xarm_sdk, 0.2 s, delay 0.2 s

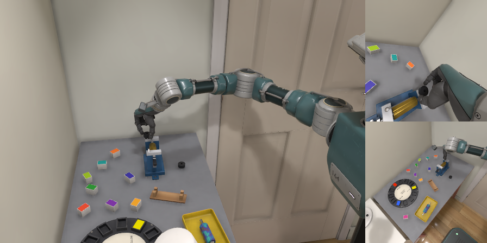R 611 -413 976, 0 0 -100, 68 -73 0, 19, tips 15 20 125, 16 64 125, 7 45 63, -10 43 56, -22 42 51. Base. Camera 618 596 1610, -12 -85 -50, -99 14 1
arm.set_servo_cartesian([611.3, -412.7, 975.8, -180.0, -0.1, 43.0])
arm.set_gripper_position(168)
arm.move_thumb(14.7, 20.2, 124.8)
arm.move_index(15.9, 63.7, 125.2)
arm.move_middle(6.9, 44.7, 63.1)
arm.move_ring(-10.4, 43.2, 55.7)
arm.move_little(-21.9, 41.8, 51.1)
base.move(0.0, 0.0, 0.0)

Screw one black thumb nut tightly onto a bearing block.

arm.set_servo_cartesian([638.0, -416.9, 975.8, -180.1, 0.2, 48.0])
arm.set_gripper_position(261)
arm.move_thumb(15.3, 14.9, 123.9)
arm.move_index(15.4, 75.7, 125.2)
arm.move_middle(6.4, 43.0, 71.3)
arm.move_ring(-10.3, 41.1, 61.3)
arm.move_little(-21.6, 39.5, 55.6)
